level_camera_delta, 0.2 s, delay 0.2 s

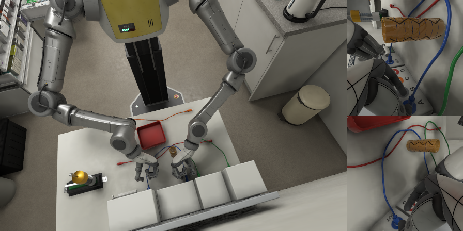R -159 848 112, -11 63 -77, 88 42 22, 9, tips 17 33 122, 18 69 123, 7 47 80, -11 44 71. L 13 875 122, 27 60 -75, 96 -10 26, 8, tips 17 -33 122, 18 -68 124, 7 -47 80, -11 -43 71. Base. Camera 1811, -4 90 44, 100 5 0

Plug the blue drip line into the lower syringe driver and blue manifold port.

R500500500500500500499t500501500i500499500m500500500r500500499 L503512497502500495500t500500500i501500500m500500499r500500500 B500500500
